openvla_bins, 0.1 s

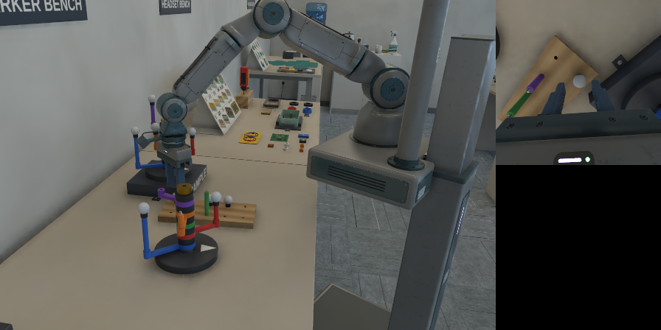R -205 56 1145, -2 93 37, -65 -30 70, 43. Base. Camera 563, 3 -93 -37

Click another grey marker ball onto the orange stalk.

128 133 131 128 128 128 99 128 128 128
